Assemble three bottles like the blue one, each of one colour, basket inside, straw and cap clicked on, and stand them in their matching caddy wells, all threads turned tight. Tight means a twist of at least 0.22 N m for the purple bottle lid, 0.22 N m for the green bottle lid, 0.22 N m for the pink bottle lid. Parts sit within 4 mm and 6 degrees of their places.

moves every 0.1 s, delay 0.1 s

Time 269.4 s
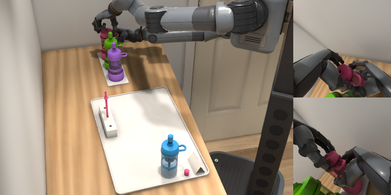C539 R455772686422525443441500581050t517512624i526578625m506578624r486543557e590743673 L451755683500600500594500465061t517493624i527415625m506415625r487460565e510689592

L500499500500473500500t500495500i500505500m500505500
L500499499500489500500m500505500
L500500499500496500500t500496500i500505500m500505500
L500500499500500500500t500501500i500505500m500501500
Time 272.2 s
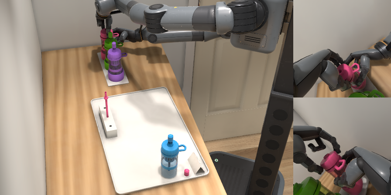C539 R455772686422525443441500581050t517512624i526578625m506578624r486543557e590743673 L452755683500600500531500405056t517492624i527420625m506419625r487459557e509686589

L500500502501463500500t500501500i501495500r500501505e501515491
L499500501501458500500r500501506
L499499501501456500500t500499500r500500506
L500500501500455500500
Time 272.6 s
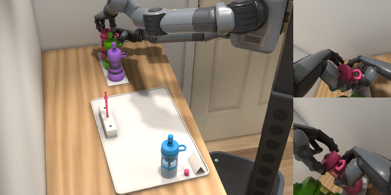C539 R455772686422525443441500581050t517512624i526578625m506578624r486543557e590743673 L451755683500600500575500434062t517493624i527415625m506415625r487460562e509689586

L499500501500455500500t500499500r500500503
L499500501500456500500t500498500i500501500m500502500e516501539
L499500500499469500500t500495500i500505500m500505500r500500501
L500499499499486500500t500495500
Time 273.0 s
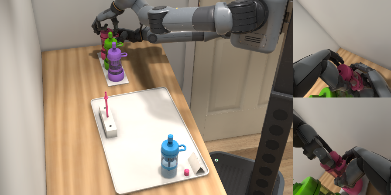C539 R455772686422525443441500581050t517512624i526578625m506578624r486543557e590743673 L451755683500600502600500493061t517492624i527415625m506415625r487460566e514692598

L500500498500495500500t500495500i500505500m500505500
Lt500501500i500505500m500501500
L500500499500508500500t500501500i500505500
L501500500499521500500i500505500e489495479
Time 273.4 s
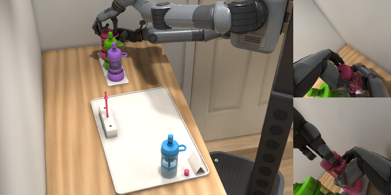C539 R455772686422525443441500581050t517512624i526578625m506578624r486543557e590743673 L451755683499600501600501507053t517489624i527420625m506419625r487460567e515691602

L501501500499534500500t500494500i500501500m500503500
L501501500500543499500t500487499i500503499m500505499r500500498
L501501499501547499500t500481498i500506499m500508498r500500497e488493470
L501500499501547500500t500485498m500507498
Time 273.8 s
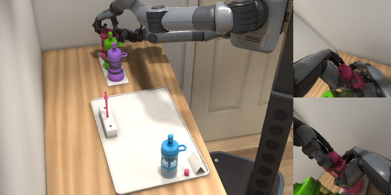C539 R455772686422525443441500581050t517512624i526578625m506578624r486543557e590743673 L451755683500600500593500462052t517489624i526422625m506420625r487460566e510690591

L500499500501533501500t500494500i500503500m500503500r500500501
Lt500502500i500500501m500499500
L499499501500494500500t500502500i500499500
L499500500500480499500t500502500i500498500m500498500r500500501
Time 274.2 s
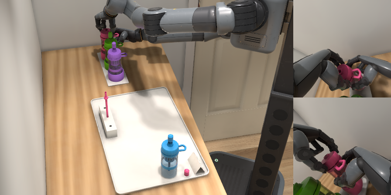C539 R454772686422525443441500581050t517512624i526578625m506578624r486543557e590743673 L452755683499600501566501425052t517489624i526421625m506420625r487460565e508688585

L500500500500468499500t500502500i500497500m500497500
L500500501500459500500t500503500i500496500m500496500e507504521
L500500501500455500500
L500500501500455500500t500498500i500501500m500501500
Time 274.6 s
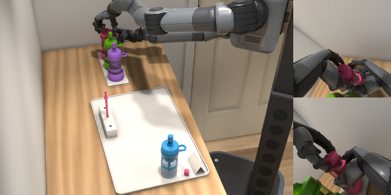C539 R455772686422525443441500581050t517512624i526578625m506578624r486543557e590743673 L451755683500600501591500459058t517492624i527418625m506417625r487460566e510689590

L500500501499467500500t500494500i500504500m500505500
L500500501499484500500
L500500499499494500500t500494500i500505500m500505500
Lt501500500i500505500m500500499
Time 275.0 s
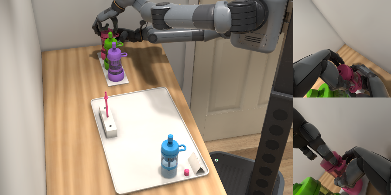C539 R455772686422525443441500581050t517512624i526578625m506578624r486543557e590743673 L451755683500600501600500505054t517490624i527420625m506419625r487460566e516691602

Rt503531494i500486498m499484496 L500500500500499500500t500499500i500501500m500501500
Lt500492499i500503499m500504499r500500499
Lt500485499i500505499m500507499r500500497
Lt501483499i499508499m500508499
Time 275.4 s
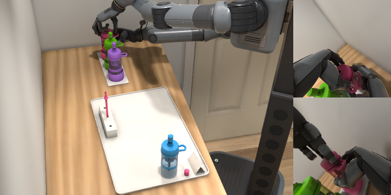C539 R455772686422525443441500581050t517512624i526578625m506578624r486543557e590743673 L451755683500600501600500507053t517489623i526422625m506419625r487460566e516691603

Lr500500497
L500499499500506501500t501484498i499509499m500510498r500500497
L500500500500515501500
L500500499500520500500r500500497e488494480
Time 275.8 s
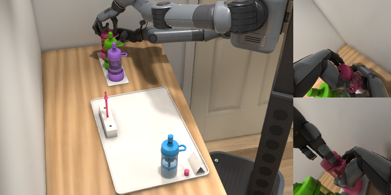C539 R455772686422525443441500581050t517512624i526578625m506578624r486543557e590743673 L451755683500600501600500504050t517488624i526422625m506419625r487460562e515691602

L500500499500521500500
L501500499500521500500t501483498m500509498r500499497
L501500500500521500500
L500500500501521500500
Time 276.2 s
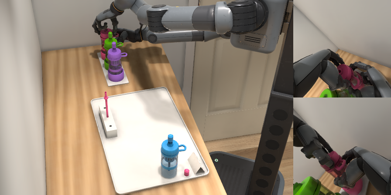C539 R455772686422525443441500581050t517512624i526578625m506578624r486543557e590743673 L451755683500600500597501474050t517488623i526422625m506420625r487460559e511690594

L500500500501521500500r500499498
L500500499500521500500
L500500500500520500500
L500500500500520500500
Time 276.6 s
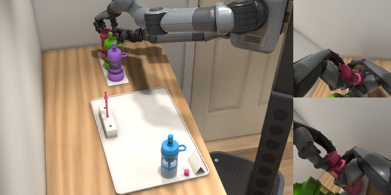C539 R454772686422525443441500581050t517512624i526578625m506578624r486543557e590743673 L452755683500600500584500445050t517488624i526422625m506420625r487458557e509689588

L500500500500521500500
L500500500501521500500e498494497
L500500499501521500500
L500500499500521501500
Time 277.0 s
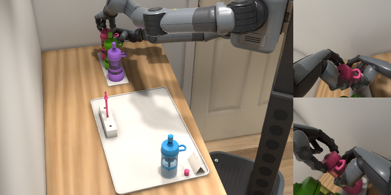C539 R455772686422525443441500581050t517512624i526578625m506578625r486543557e590743673 L452756683500600501563500422050t517488624i526423625m506420624r487458556e508688586

L500500500500521501500
L500500500500521500500
L500500500500521500500
L500500500500521500500
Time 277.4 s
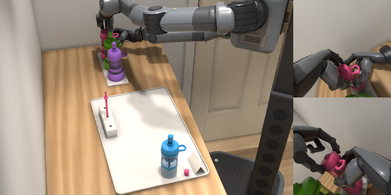C539 R454772686422525443441500581050t517512624i526578625m506578625r486543557e590743673 L452755683500600501536501407050t517488624i526423625m506420624r487458556e509688588

L500500500500520500500
L501500500500515500500
hold
hold
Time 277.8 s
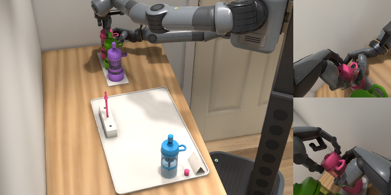C539 R454772686422525443441500581050t517512624i526578625m506578625r486543557e590743673 L452755683500600501510501400050t518488624i526423625m506420624r487458556e512689595

hold
Lt498483498r500499500
L500500500
hold
hold
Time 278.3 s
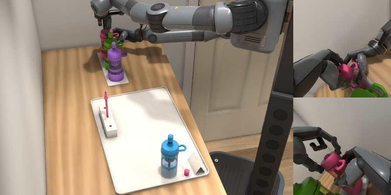C539 R455772686421525443442500581050t517512624i526578625m506578625r486543557e590743672 L452756683500600500509500400050t518488624i526423625m506420624r486457556e512689596

L499500500500503500500
L499500500500506500500
R500500500 L500499500500508500500
L501500500501508500500t497483498
